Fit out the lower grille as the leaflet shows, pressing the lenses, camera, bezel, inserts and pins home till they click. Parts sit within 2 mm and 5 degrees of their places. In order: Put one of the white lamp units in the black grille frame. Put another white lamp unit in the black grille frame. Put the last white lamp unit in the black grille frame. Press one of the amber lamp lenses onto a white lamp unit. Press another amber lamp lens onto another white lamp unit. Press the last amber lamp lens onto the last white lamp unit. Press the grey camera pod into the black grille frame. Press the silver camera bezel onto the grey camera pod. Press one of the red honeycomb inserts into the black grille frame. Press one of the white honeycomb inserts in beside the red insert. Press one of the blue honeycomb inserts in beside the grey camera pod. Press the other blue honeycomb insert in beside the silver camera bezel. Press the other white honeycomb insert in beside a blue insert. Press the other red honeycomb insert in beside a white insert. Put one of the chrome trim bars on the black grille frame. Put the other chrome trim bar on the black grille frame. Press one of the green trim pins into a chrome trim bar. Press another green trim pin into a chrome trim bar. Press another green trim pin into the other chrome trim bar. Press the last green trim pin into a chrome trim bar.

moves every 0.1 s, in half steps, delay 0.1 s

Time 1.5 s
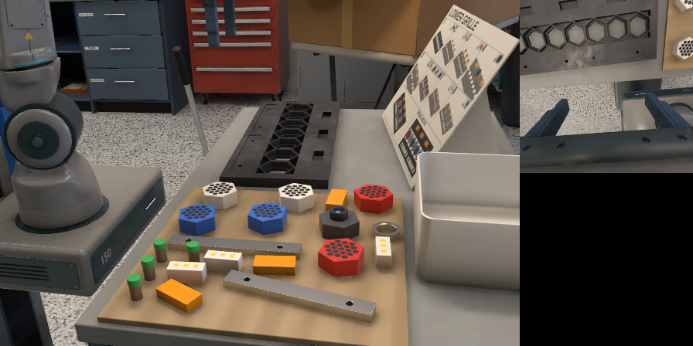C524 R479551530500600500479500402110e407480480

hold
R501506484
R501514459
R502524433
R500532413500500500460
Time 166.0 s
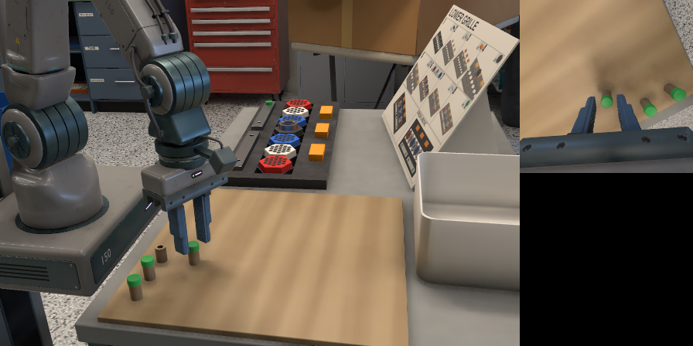C524 R472603420500600500433500426030e424483462

hold
hold
R500500500500500500470
hold
R500502500
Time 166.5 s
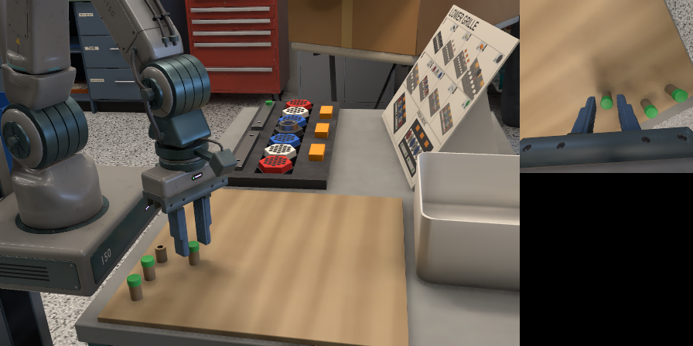C524 R472603420500600500433500426018e425483462

hold
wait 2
R500478500
R501452504
R504438524
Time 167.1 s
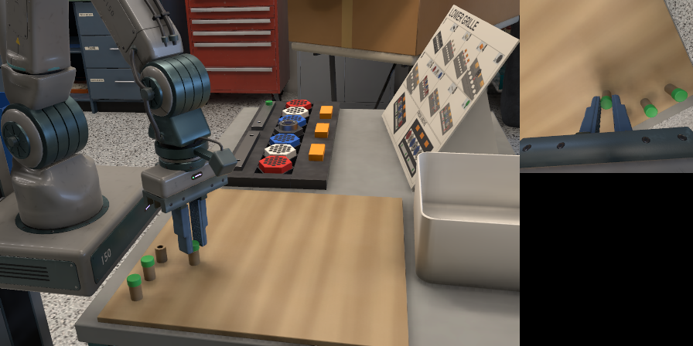C524 R472602420500600500433500426016e424483462

R509442549
R514462579
R519482602
R521494614502500500500
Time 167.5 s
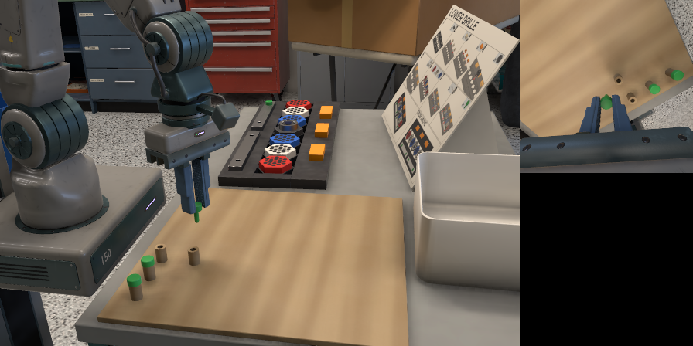C524 R474590429500600499433500426016e414481469

R521498614
R518500613
R521500614
R521500614
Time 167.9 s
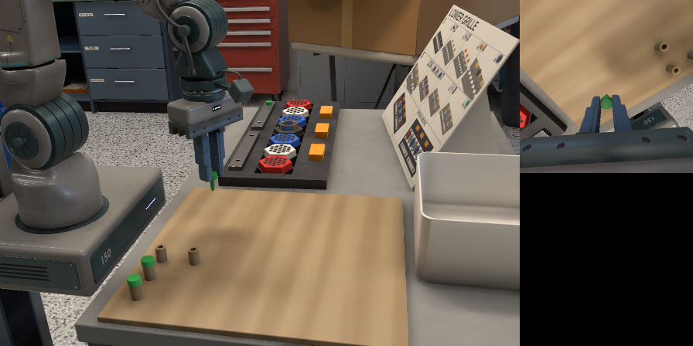C524 R478590453500600499433500426016e409480475

R521500614
R521500614
R521500614
R520502612
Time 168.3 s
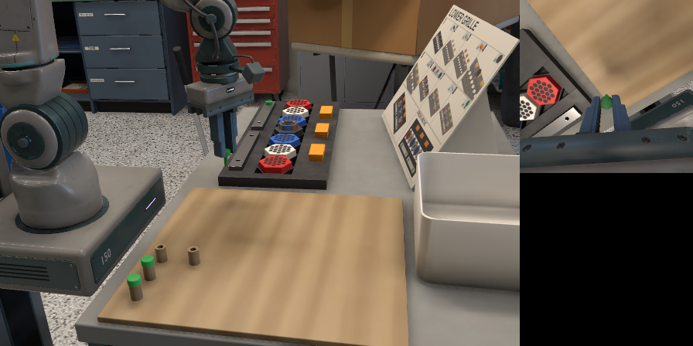C524 R482590477500600499433500426016e410480477

R520500612
R521500614
R521500614
R520500612
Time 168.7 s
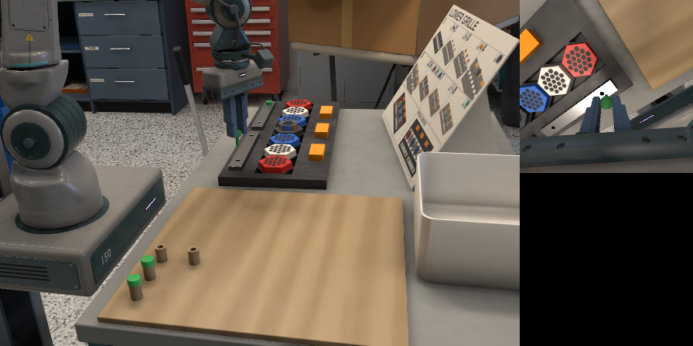C524 R485590501500600500433500426016e417481479

R520500612
R520502612e566516518
R521502614
R520500612
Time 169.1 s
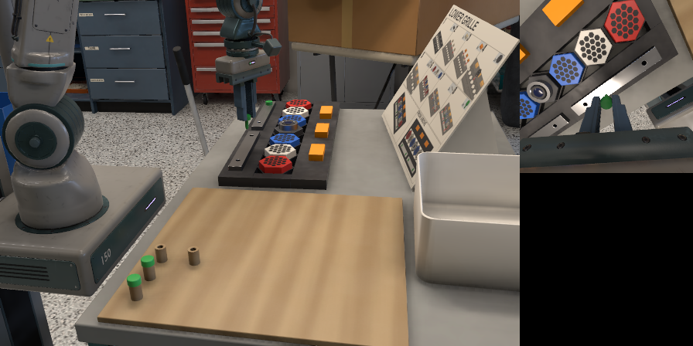C524 R489590525500600500433500426016e429483482

R518502613
R518508609
R518516598
R512526567
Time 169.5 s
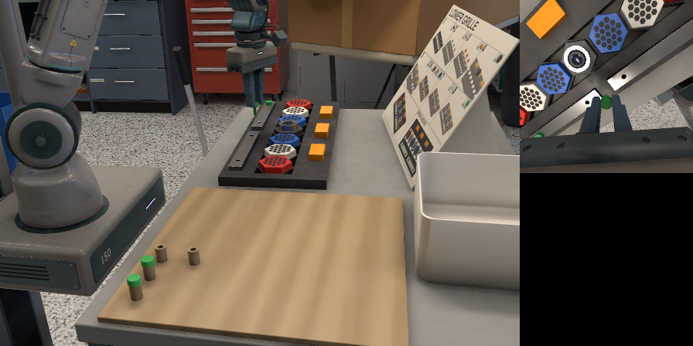C524 R493590549500600500433500426016e443489491

R506532533
R502522510
hold
R500502498
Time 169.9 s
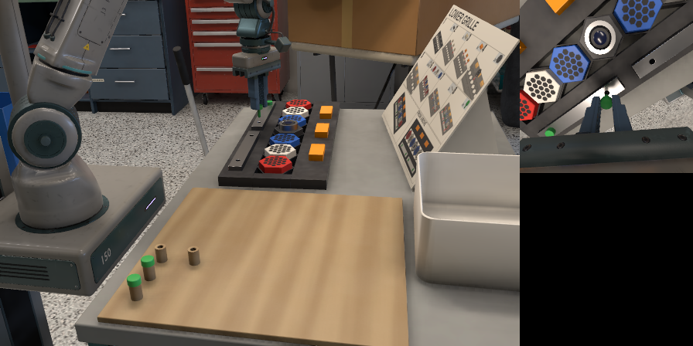C524 R495596559500600500433501426016e449494497

hold
hold
hold
R498504500
R498510500500500498500
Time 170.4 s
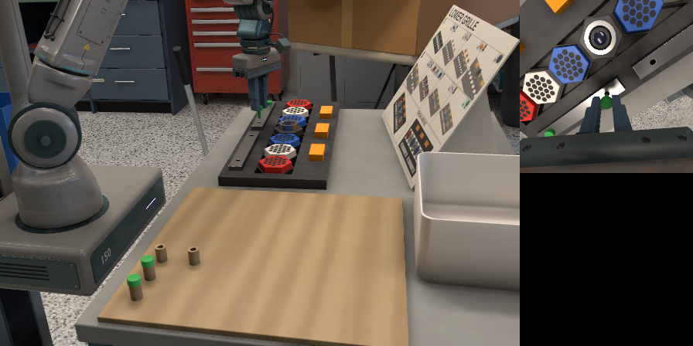C524 R495596559500600500433501426016e449494497

R500516500
R500520500
R500522500
R500522500
